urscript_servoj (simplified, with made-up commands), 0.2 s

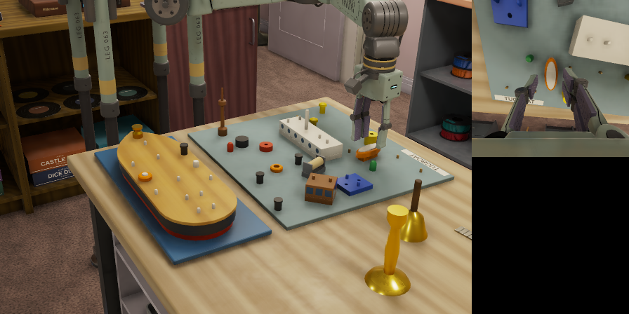R joints -57 99 94 79 81 88 64, 796 179 64, 0 0 -100, -100 -8 0, 45. Torso joints 584. Base. Camera 1593 -656 587, -75 47 -46, 53 85 0
servoj([-0.9944, 1.7243, 1.6323, 1.3800, 1.4086, 1.5437, 1.1127])
rq_move(159)
set_torso([0.584])
set_base([0.000, 0.000, 0.0000])

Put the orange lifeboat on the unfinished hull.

servoj([-0.9961, 1.7215, 1.6362, 1.3863, 1.4151, 1.5365, 1.1079])
set_base([0.000, 0.000, 0.0001])
